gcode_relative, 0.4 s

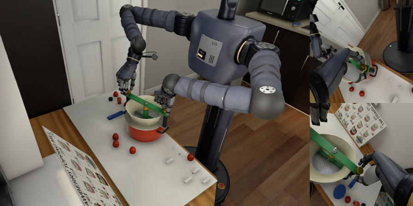R 434 -176 203, -1 -1 -100, 91 42 -1, 34, tips 15 22 124, 24 72 126, 7 72 126, -10 41 64, -22 40 58. L 371 38 201, 0 1 -100, 46 89 1, 34, tips 15 -22 124, 24 -71 126, 6 -71 126, -10 -41 64, -22 -40 58. Camera 925 634 827, -51 -63 -59, -80 59 6

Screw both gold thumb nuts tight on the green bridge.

T1 G91 G1 X0.9 Y-0.3 Z-0.5 A0.2 B-0.1 C29.3 S34.7
T1 M100 (ring) 0.1 -1.3 1.6
T1 M100 (little) 0.8 0.0 0.9
T2 G91 G1 X0.1 Y0.6 Z0.2 A-0.1 B0.1 C29.3 S34.4
T2 M100 (ring) 0.1 1.3 1.6
